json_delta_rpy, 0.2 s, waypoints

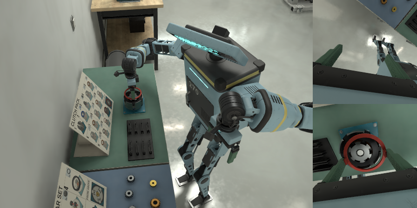R 340 -343 122, -2 0 -100, -29 -96 1, 104. L 276 408 446, 0 0 -100, 0 -100 0, 110. Base. Camera 704 799 1217, -29 -64 -71, -90 43 -1

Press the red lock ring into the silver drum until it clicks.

{"right": {"position": {"x": 6.6, "y": 11.6, "z": -3.0}, "rotation": {"roll": 0.2, "pitch": -0.6, "yaw": -2.4}, "grip": 0.85}, "left": {"position": {"x": -0.7, "y": -0.2, "z": 0.2}, "rotation": {"roll": -0.1, "pitch": -0.1, "yaw": 0.1}}, "base": {"forward": -0.5, "left": 0.1, "turn_left": 0.0}}
